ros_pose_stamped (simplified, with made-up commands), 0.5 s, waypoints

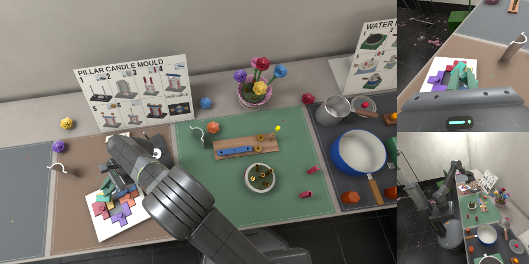R 447 526 897, -39 71 -59, 88 48 0, 17. Base. Camera 276 182 1775, 36 -1 -93, -14 -99 -4
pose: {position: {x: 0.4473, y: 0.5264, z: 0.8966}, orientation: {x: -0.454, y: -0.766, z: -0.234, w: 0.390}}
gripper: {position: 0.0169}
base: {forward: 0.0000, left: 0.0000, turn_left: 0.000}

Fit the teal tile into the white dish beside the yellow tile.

pose: {position: {x: 0.4194, y: 0.5063, z: 0.8966}, orientation: {x: -0.306, y: -0.837, z: -0.156, w: 0.425}}
gripper: {position: 0.0000}
base: {forward: 0.0000, left: 0.0001, turn_left: 0.000}
